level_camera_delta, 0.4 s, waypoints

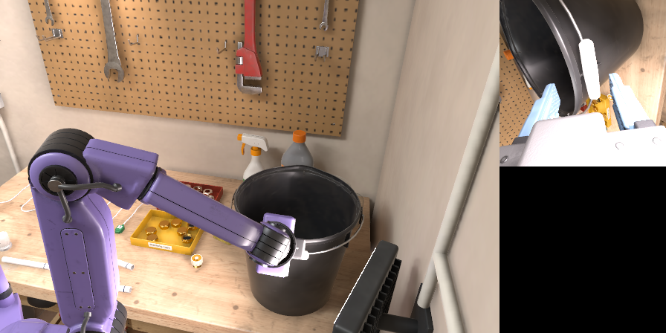R 62 523 578, 17 67 73, -15 74 -65, 64. Camera 796, 0 52 85, 100 0 0

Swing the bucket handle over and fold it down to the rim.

R506527534500501500500
